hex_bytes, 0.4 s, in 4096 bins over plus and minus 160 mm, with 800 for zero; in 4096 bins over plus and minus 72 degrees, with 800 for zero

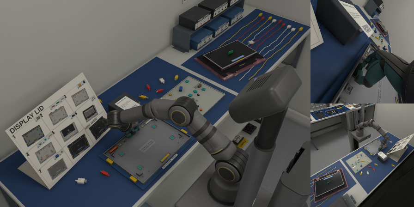R -106 1152 1028, 0 100 0, 64 0 77, 5, tips 15 26 89, 15 50 90, 5 36 62. Base. Camera 1169, 0 68 73, 100 0 0

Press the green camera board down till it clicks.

7FA7F882E800800800FFF8058387F18077D67EE8027FE7CB800800800
